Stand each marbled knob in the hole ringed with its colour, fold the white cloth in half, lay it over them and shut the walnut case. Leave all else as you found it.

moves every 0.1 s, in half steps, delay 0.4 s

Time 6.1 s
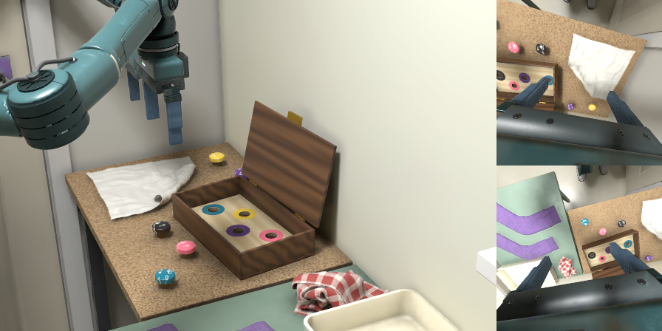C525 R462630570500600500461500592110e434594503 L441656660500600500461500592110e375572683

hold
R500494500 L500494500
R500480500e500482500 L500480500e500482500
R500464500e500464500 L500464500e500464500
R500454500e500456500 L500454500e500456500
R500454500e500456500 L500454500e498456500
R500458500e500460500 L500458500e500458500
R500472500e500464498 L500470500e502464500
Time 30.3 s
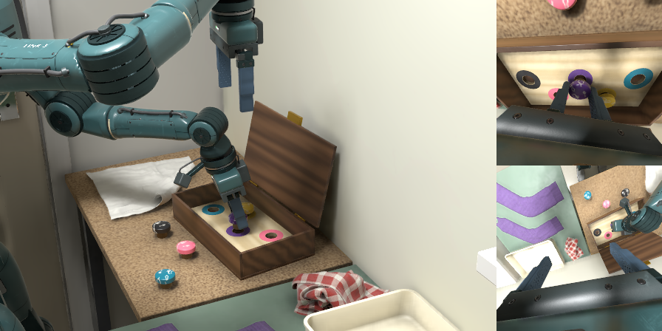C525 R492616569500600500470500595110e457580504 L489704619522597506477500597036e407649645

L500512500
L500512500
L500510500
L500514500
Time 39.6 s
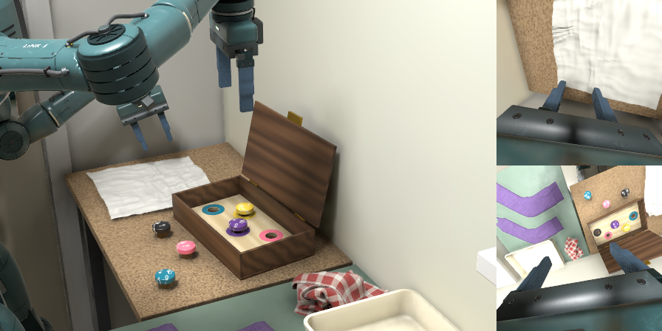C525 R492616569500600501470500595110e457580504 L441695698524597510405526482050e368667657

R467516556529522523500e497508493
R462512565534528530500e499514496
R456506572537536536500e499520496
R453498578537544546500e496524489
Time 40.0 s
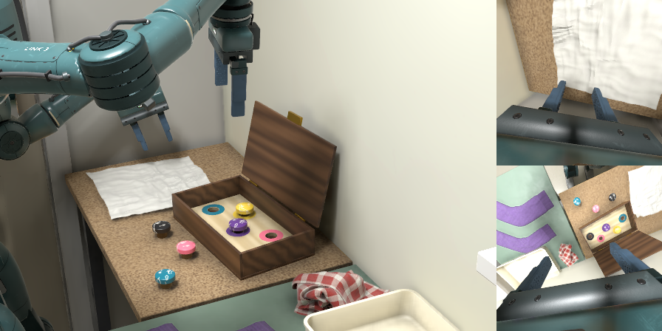C525 R488619576492599514480485597110e457583504 L441695698524597510405526482050e367667657

R453484582540550557500e497526493
R459472583538554565500e495528491
R471462581537560577500e494528489
R488448575535564588500e493526491
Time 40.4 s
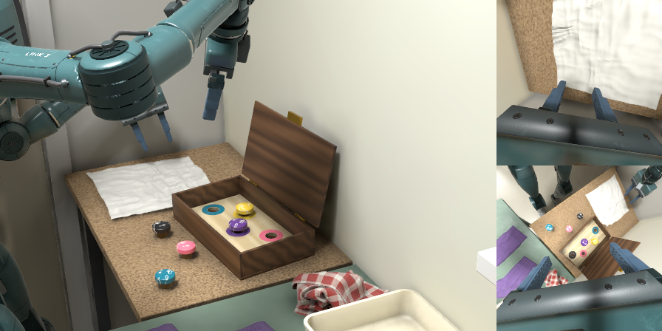C525 R479621589476589539508462592110e457585503 L441695698524597510405526482050e368668657

R508444564531568600500e490530486
R532446552527568610500e490532488
R557456537524568617500e488530486
R577474522521568623500
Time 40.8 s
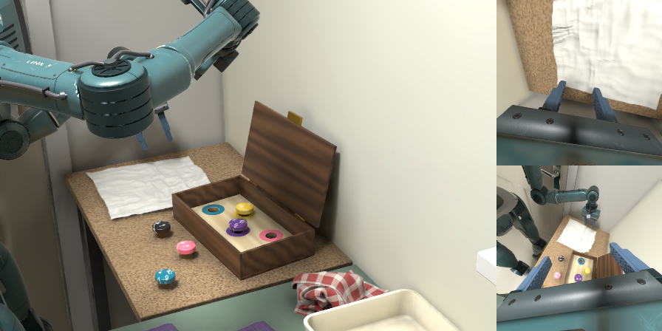C525 R471612609461549578573465559110e456592501 L441695698524597510405526482050e367667657

R592500504520566631500
R601528486519566635500
R602562471517564636500
R592592458515562634500
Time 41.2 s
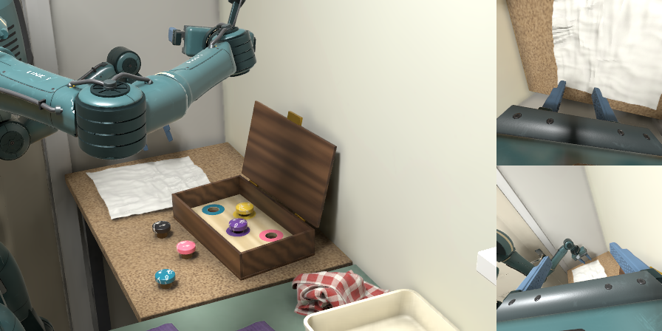C525 R480603617479511597594528517110e454597499 L441695698524597510405526482050e368667657

R573618447514562632500
R548638439512562629500
R520650434509562623500
R495654430506560616500
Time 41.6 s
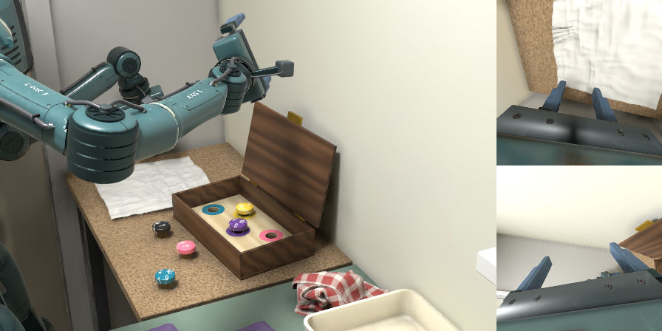C525 R504615612531504595511599492110e450605495 L441695698524597510405526482050e368668657

R468648432503558608500
R445636435499556599500e483520491
R432618441494550590500e485516492
R427600446494544580500
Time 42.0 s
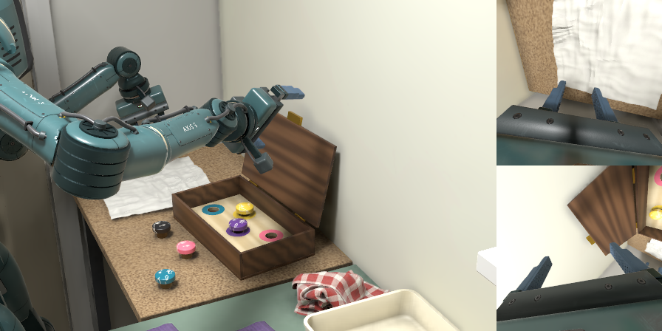C525 R510647598551541575426566515110e447608492 L441695698524597510405526482050e368668657

R428580454491540567500
R433562463491534557500
R442546471493526547500
R455534477494520538500
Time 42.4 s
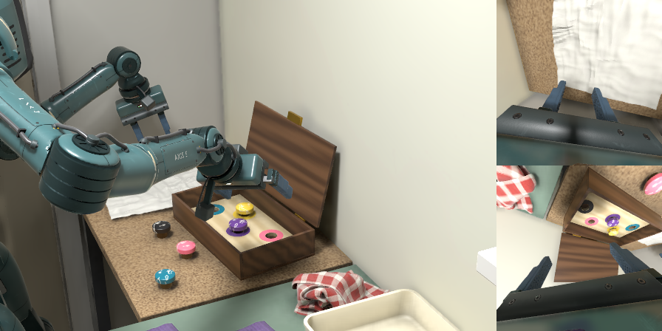C525 R499672586538572557411513544110e444611491 L441695698524597510405526482050e368667657

R466522485494516525500
R479514491496510515500
R490506496499504508500
hold
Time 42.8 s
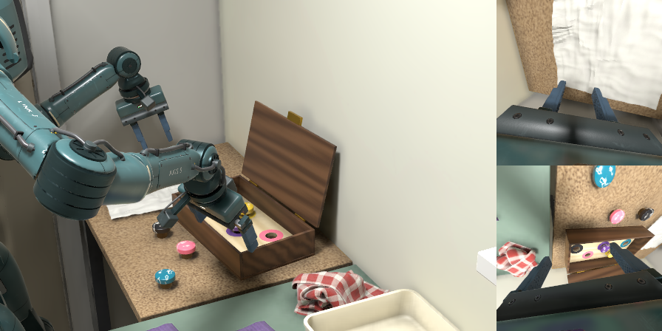C525 R484685578515588545427479566110e442613490 L441695698524597510405526482050e368667657

R500500500
hold
hold
R486502522496508501460
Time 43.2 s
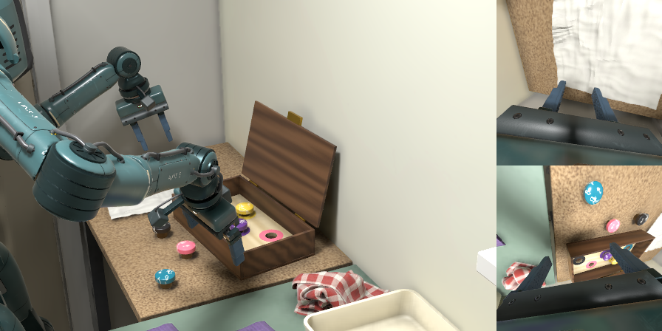C525 R481687576511590542432475569110e442613490 L441695698524597510405526482050e368667657

R473504546492516501460
R459506566488524502460
R453508580484530501460
R450506587484532501500
R448506589484534501500e538550605
R446508589484534501500e532548618
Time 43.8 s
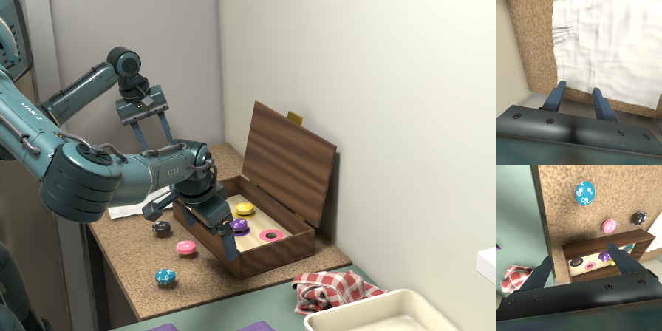C525 R478688581513591539437477574098e444616493 L441695698524597510405526482050e368667657

R448506589484532501500e521546625
R446508587484532501500e508542629
R449510581486530502500e497536625
R462520559490522500500e490526590
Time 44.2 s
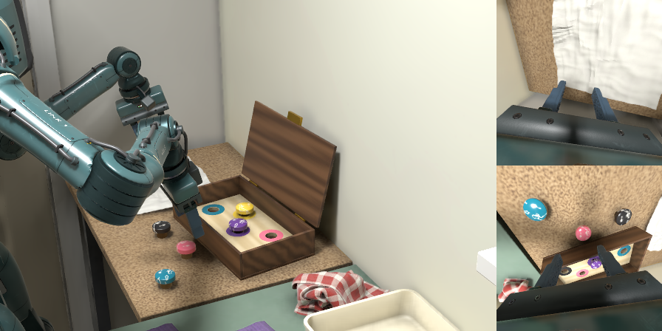C525 R465690602520596521459488591058e454629519 L441695698524597510405526482050e368667657

R479528533494512499500
R490520513498506500500
hold
hold
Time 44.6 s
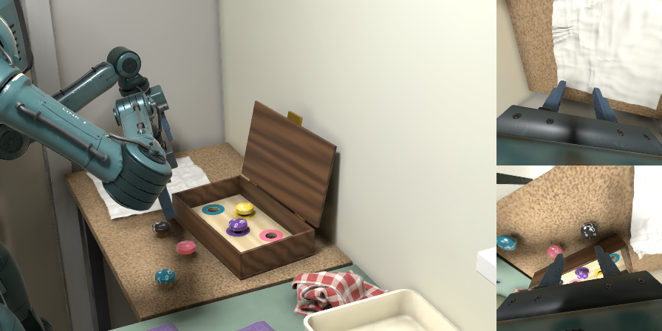C525 R454691618522597507479498598058e454636540 L441695698524597510405526482050e367667657

hold
R502514500
R502530500
R500540502
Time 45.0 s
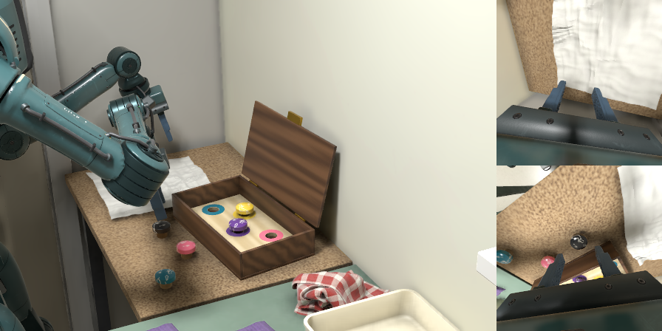C525 R451695623522597503486501599058e452639547 L441695698524597510405526482050e367667657

R502540502502500500500
R502536500
R500530500
R500516500
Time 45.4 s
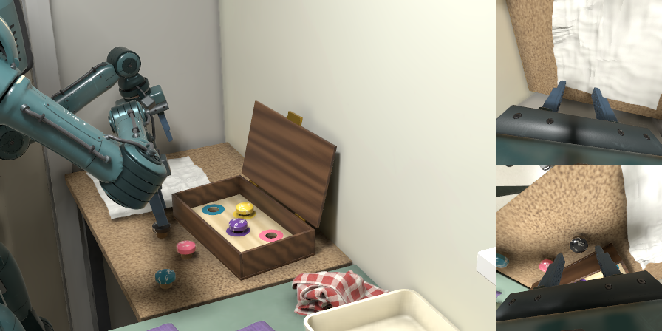C525 R452701623522597503486501599058e450640547 L441695698524597510405526482050e368667657

hold
hold
R500500500500500500466
hold
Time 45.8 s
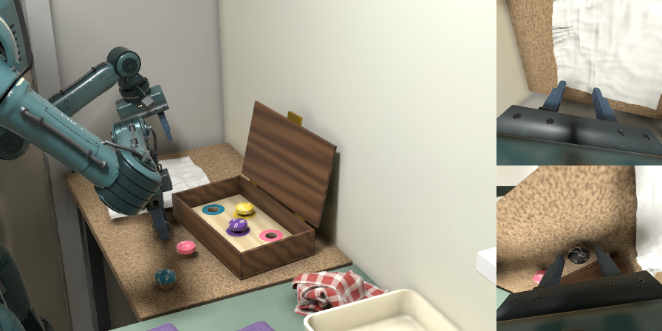C525 R452707623522597503486500599058e449642547 L441695698524597510405526482050e368667657

hold
hold
hold
hold
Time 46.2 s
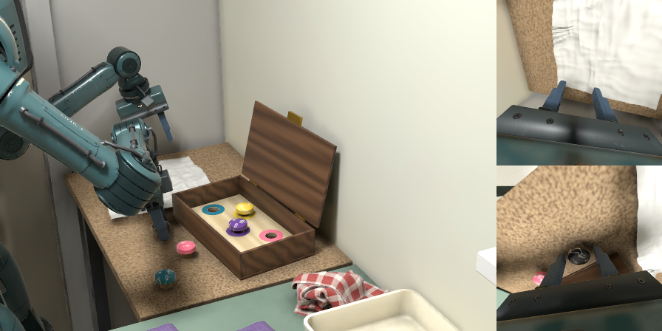C525 R452707623522597503486500599044e449643547 L441695698524597510405526482050e367667657

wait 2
R500474500
R502446500
R507422497500502500500e525470496
R513412492500508500500e529464494
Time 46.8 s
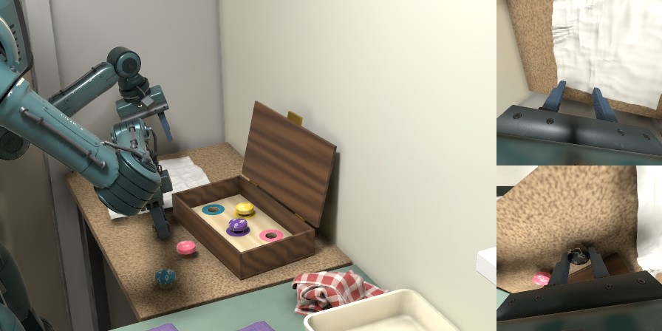C525 R452707623522597503486500599036e449643547 L441695698524597510405526482050e367667657

R533434483500520502500e520474489
R553466474500530502500
R562488467498534500500
R562498465498536500500
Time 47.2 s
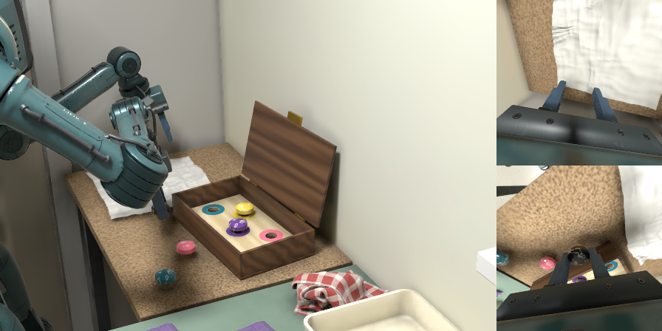C525 R453694623522597504487499599036e452639546 L441695698524597510405526482050e367667657

R562500467500536500500
R562500467500536498500
R562500469500536498500
R560500469500536500500
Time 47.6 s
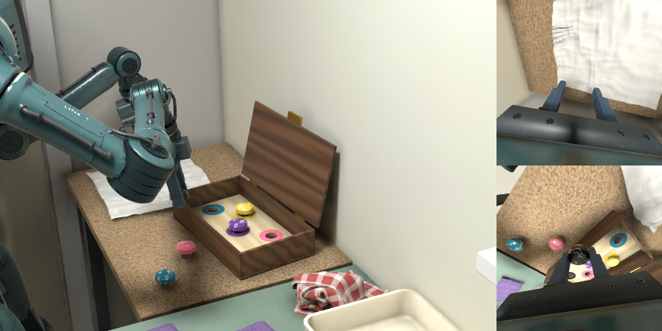C525 R464687617522598498510500600036e455635543 L441695698524597510405526482050e367667657

R560500467500536500500
R562500467500536498500
R562500467498534498500e508486499
R560500469498534500500e510486504
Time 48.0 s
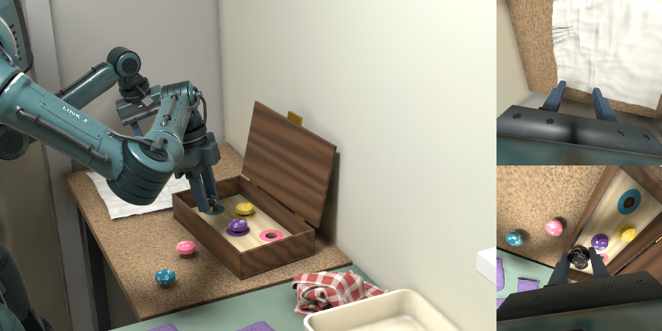C525 R480687609520598492540500592036e455634539 L441695698524597510405526482050e367667657

R560504469500536500500e507490505
R555510470500534500500
R544530479500524498500
R526552486500516498500
